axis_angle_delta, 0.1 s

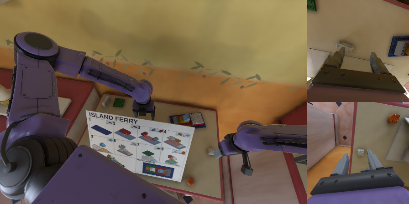R 397 -161 113, 0 0 -100, -56 83 0, 55. L 415 238 88, 0 0 -100, 35 -94 0, 76. Base. Camera 114 33 738, 51 26 -82, 46 -89 0

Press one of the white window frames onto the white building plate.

right position: 0.0 0.0 0.0
left position: -1.8 3.2 -0.9; rotation: 0.02 0.01 -1.00 10.9
base: 0.0 0.0 0.0
